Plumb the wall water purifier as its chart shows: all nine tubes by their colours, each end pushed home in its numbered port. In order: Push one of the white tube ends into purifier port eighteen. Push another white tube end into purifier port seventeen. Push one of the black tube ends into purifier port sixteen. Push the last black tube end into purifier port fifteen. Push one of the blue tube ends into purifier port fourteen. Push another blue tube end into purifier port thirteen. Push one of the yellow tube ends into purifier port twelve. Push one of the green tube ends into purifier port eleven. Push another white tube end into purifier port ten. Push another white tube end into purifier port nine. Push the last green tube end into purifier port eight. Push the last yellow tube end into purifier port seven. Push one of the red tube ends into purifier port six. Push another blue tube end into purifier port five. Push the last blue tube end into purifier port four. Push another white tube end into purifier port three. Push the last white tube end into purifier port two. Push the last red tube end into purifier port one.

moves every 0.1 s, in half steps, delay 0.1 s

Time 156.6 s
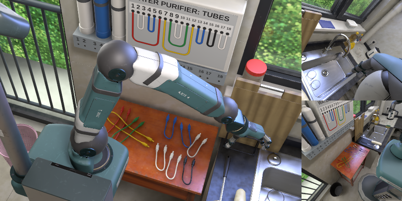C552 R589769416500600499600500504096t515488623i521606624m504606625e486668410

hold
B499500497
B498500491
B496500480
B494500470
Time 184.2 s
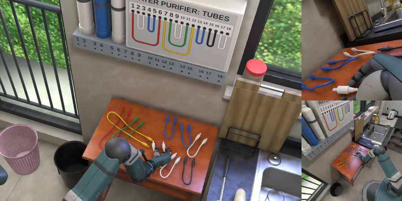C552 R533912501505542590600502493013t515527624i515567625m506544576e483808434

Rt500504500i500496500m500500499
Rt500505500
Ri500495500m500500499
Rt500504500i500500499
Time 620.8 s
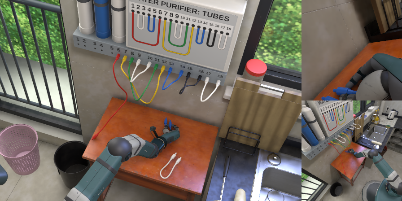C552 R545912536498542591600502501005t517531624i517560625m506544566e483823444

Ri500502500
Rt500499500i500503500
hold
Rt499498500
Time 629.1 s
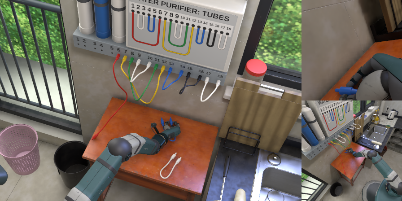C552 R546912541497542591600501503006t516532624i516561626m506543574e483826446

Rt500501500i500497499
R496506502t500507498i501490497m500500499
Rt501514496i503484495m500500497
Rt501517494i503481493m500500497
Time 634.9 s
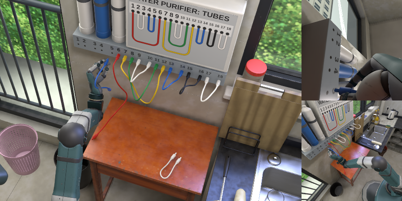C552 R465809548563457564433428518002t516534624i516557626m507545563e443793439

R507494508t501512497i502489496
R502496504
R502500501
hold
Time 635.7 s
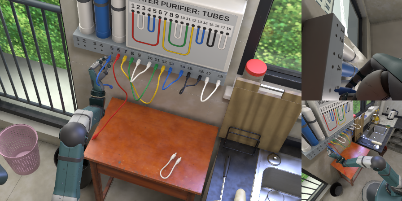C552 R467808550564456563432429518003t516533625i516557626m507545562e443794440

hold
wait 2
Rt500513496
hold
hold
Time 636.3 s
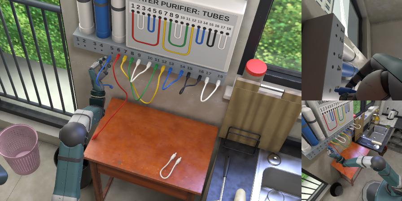C552 R467808550564456563432429518003t516533625i516557626m507545562e443794440

hold
hold
hold
hold
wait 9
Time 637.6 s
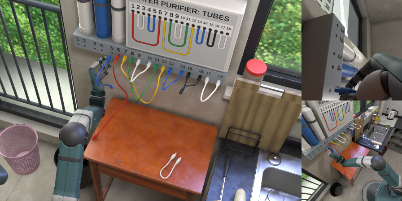C552 R467808550564456563432429518003t516533625i516557626m507545562e443794440

hold
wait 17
R502498504499500502500
R505494506498498503500
R507494508
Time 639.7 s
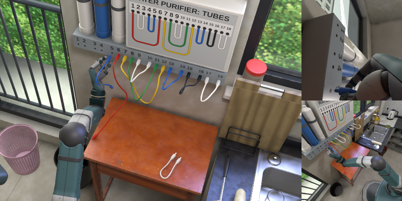C552 R467808550564456563433429519003t516533625i516557626m507545562e443794440

R505494506497500500500
hold
hold
hold
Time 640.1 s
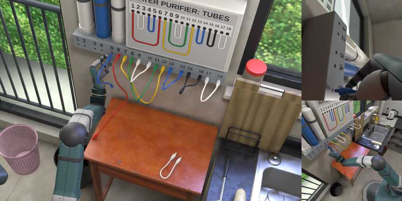C552 R468807552564458564433428520003t516533625i516557626m507545562e444793440

hold
hold
Rt499513496
hold
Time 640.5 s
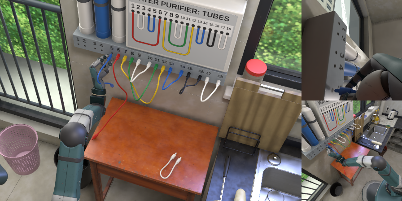C552 R468807552564458564433428520003t515533625i516557626m507545562e444793440

hold
hold
hold
hold
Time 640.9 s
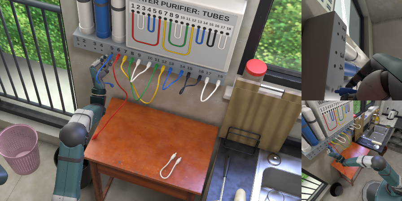C552 R468807552564458564433428520003t514533625i516557626m507545562e444793440

hold
hold
Rt502512496
hold
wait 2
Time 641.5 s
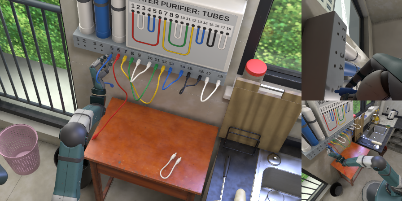C552 R468807552564458564433428520003t515533624i516557626m507545562e444793440

hold
hold
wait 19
Rt503513496i502489496
hold
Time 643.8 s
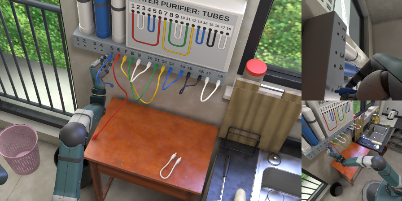C552 R468807552564458564433428520003t515533624i516557626m507545562e444793440

hold
R502500501503496502500
R502500501509494504500
R502502504510494503500
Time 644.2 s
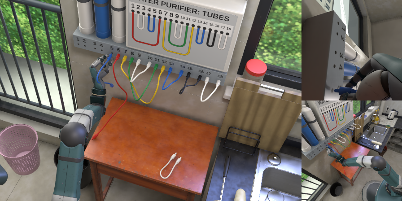C552 R468807552563457564434427516003t516533624i516557626m507545562e444794441

R501504506509496502500
R501502508
R504500511503500500500
R506498512
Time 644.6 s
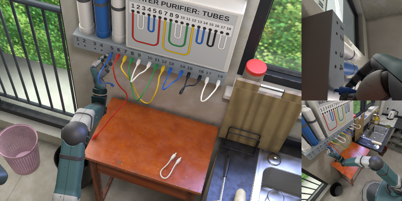C552 R469807553562454563434426512003t516533624i516557626m507545562e445797443

R504502511
R503504512t502514496i502486496
Rt502516495i502484494
Rt503518494i503481493
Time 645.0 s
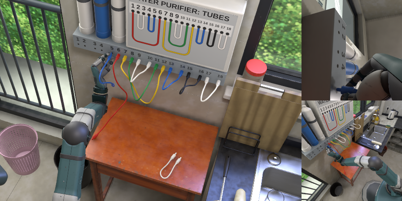C552 R469807554562454563434426511001t514535624i516558626m507545562e445798444

Rt503519493i504479491m500500501
Rt503521492i504477490
Rt504522491i505476489
hold
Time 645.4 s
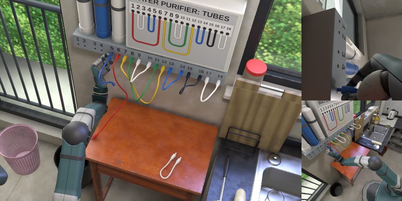C552 R469807554562454563434426511000t513536624i516557626m507545563e445798444

R500502500499498502500i504476489
R497500490501494506500t503513495i503487494
R496498482501494506500t503515494i503484492
R496498485500496503500t501498502i499502502m500499511
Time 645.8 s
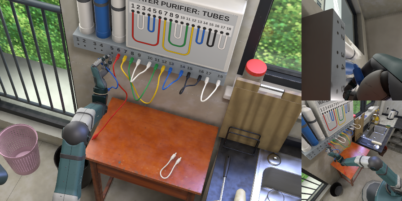C552 R469807554562455565435425510000t514541622i517550623m507545563e445798444

Rt501499502
Rt501500502i499500501
R500500500t501503501i501496500
Rt501504500
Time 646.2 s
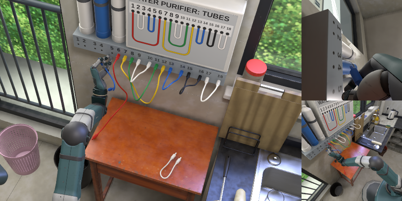C552 R469807552561456565436424509000t514539624i517552626m507544574e445796443

Rt501506500i501495499
Rt501507500
hold
Rt502509497i501493498
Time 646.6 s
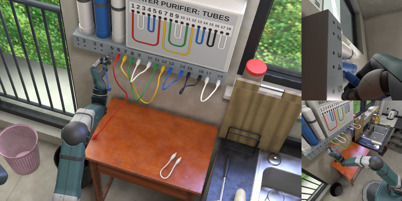C552 R468807552561456565435424509000t514539626i517551625m507546574e444797443

Rt503521493i503483493m500498498
Rt502519493m500500497
Rt502516495i503487495m500500497
Ri502487495m500500497
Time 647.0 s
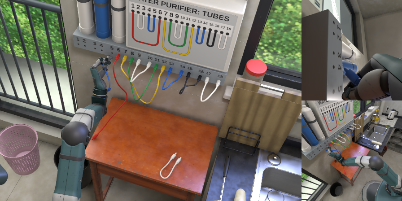C552 R468807552561456565435424509000t514541626i517550625m506545573e444797443

Rm500500497
hold
Rm500500497
Rm500500497
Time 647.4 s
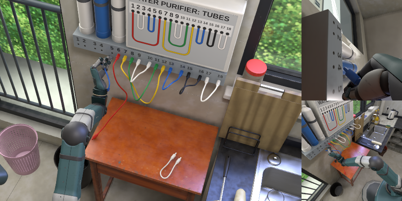C552 R468807552561456565435424509000t513541626i517549625m506546571e444797443

hold
Rm500500497
Rt503517495m500500497
hold
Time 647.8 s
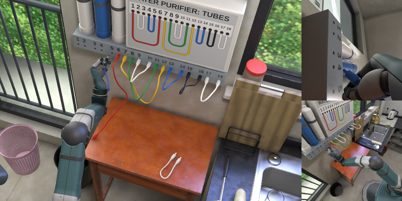C552 R468807552561456565435424509000t513541626i517549625m506546569e444797443

Rm500500497
Rm500500497
hold
hold
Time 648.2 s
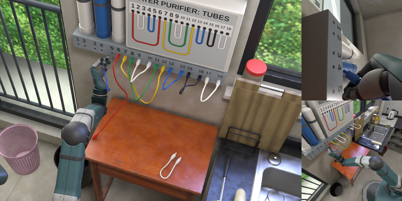C552 R468807552561456565435424509000t513541626i517549625m506547567e444797443

hold
Rm500499498
hold
R497500490499498502500
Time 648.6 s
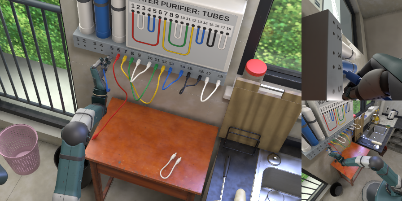C552 R468807552561456565435424509000t513541626i517549625m506547567e444797443

R495502476499494504500m500499498
R490504460498494503500
R487506448496498502500
R486506439496500499500t503518494i502486494
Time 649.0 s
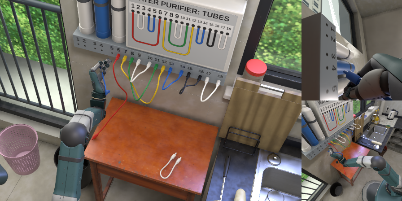C552 R467808547560458568437423508000t513541626i517549625m506547566e444794440

R487508435496502499500t504520493i503484493m500499498
R490510434493502500500t504522492i501482491
R494514432490502500500t505520492i498485492
R502520431484504501500t508520492i502482490
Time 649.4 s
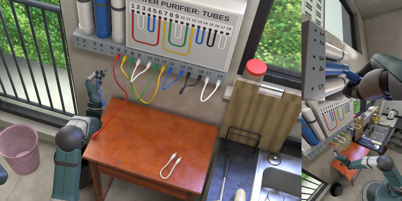C552 R464810534561461569437423512000t508548623i518545623m506547566e442787432

R511528433479506501500t510523491i504480489
R522536439472508501500
R531542446468510503500
R538544453465512503500
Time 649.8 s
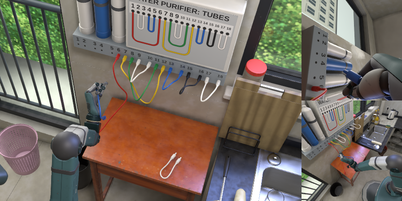C552 R466817520564473572439426528000t508548623i518543623m506548566e441780421

R543546460464512505500
R544550465461512508500
R543552470460510510500
R542554474462510511500
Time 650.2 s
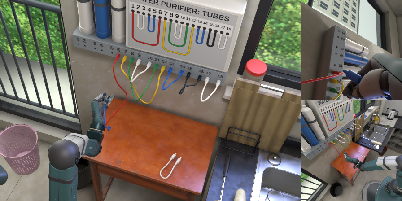C552 R474828513571495571445434551000t508548623i518543623m506549565e441775410

R540554480462508514500
R538558486462508517500
R536558489464508518500
R534562495464506521500
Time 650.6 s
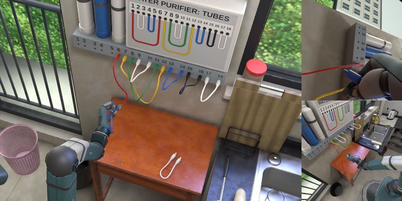C552 R481840509574520564454444570000t508548623i518543623m506549565e440773402

R532562501466506522500
R531562506465506523500
R530564507466506525500
R528562509469508524500
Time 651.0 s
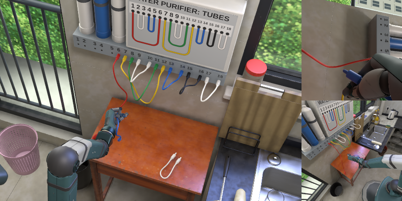C552 R488854509571546553466457583000t508548623i518543623m506549565e441773402

R526560509470508523500
R522552507473506519500
R519544505478506516500
R515532504483504512500
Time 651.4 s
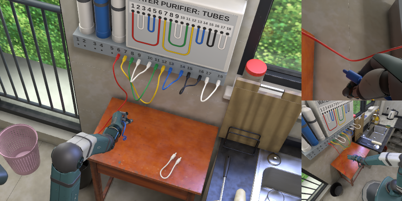C552 R492867510565565539476469592000t508548623i518543623m506549565e444775406

R510522503488504509500
R506512502494502505500
hold
hold
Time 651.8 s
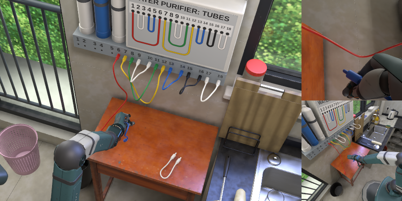C552 R494872510562571533479475594000t508548623i518543623m506549565e446776409

hold
hold
R502502501500502503500
R506506502499504504500
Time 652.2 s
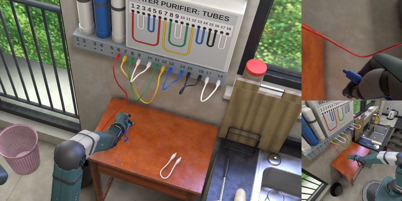C552 R494872510562571533479475594000t507548623i518543623m506549565e446776409

R511510506500506510500
R514512508504510515500
R517516508506514522500
R520522510505518526500
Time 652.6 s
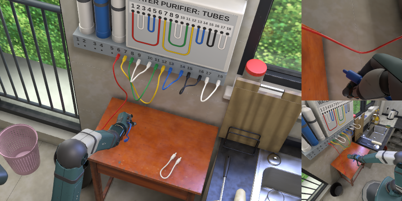C552 R496874511557576531487472595000t507548623i518543623m506549565e447777411

R522522511505520529500
R524524511506522532500
R526524509507522530500
R524524511507522530500
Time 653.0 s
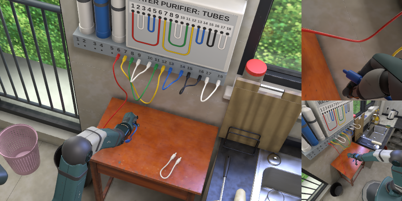C552 R500879513544586527508467594000t507548623i518543623m506549565e450779415

R524524511507522530500
R526524509507524530500
R526526509507524530500
R524526511508524529500
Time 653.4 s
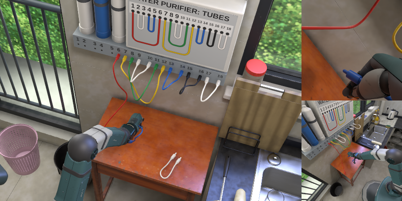C552 R505885515529592526530466589000t507548623i518543623m506549565e454782420

R523528513507522528500
R522530514507522528500
R521532519507524530500
R517538520507524530500
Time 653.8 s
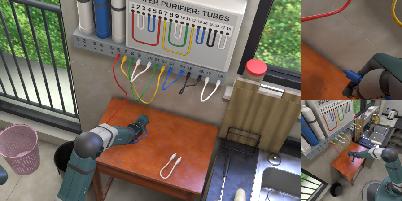C552 R509891518514595527551470581000t507548623i518543623m506549565e458786425

R515542524505524529500
R512546527505522529500
R510544530505520526500
R507542528505518524500
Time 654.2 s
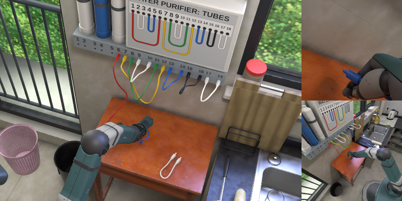C552 R511900523498595530569479570000t507548623i518543623m506549565e463792431

R504538521504514518500
R504534515503510512500
R501528508
R500524503500502503500
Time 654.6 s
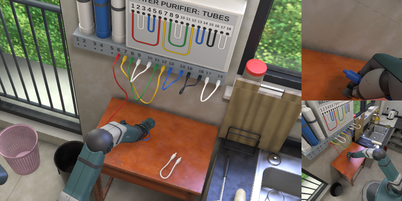C552 R512907528490594533577486562000t507548623i518543623m506549565e466799437

R500514500
hold
hold
hold
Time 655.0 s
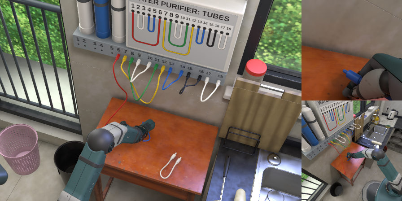C552 R511910528489594533577487562000t507548623i518543623m506549565e467801439

Rm500498499
Rt509516494i502488494m500497500
Rt508494501i499509502m500498502
Rt505472502i497528504m500496505
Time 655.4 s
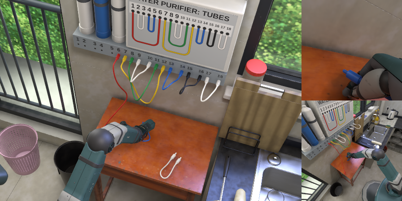C552 R511910528489594533577487562000t508548623i518544623m506549565e467801438

Rt504466502i497534503m500495507
Rt505469501i497529502m500497507
Rt504482499i499517499
Rt504488498
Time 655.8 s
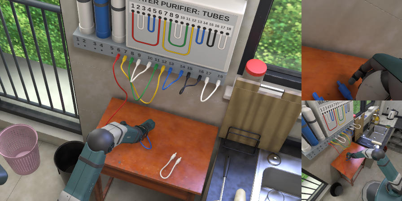C552 R512909528489594533577487562027t513517625i515575626m506543573e467801438

Rt503492499
hold
Rt500501500
R500494497t499503501
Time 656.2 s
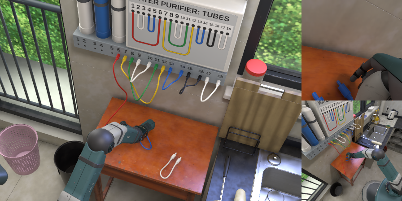C552 R511910528489594533577487562040t516508624i515582625m506543574e467801438

R499486494502502501500t499504501
R499474492
R497466490
R496460489
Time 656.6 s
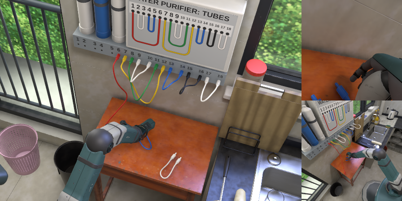C552 R511906527489593534578487561036t515512625i515582625m506543574e466799437

R496460489
R497464490498498499500
R498474493
R498484496
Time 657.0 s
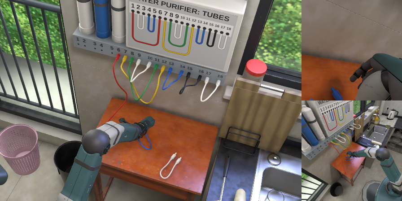C552 R510898525490594534577486562036t515512625i515582625m506543574e464794433

hold
hold
hold
R500498497505506504500t500499500i500499500
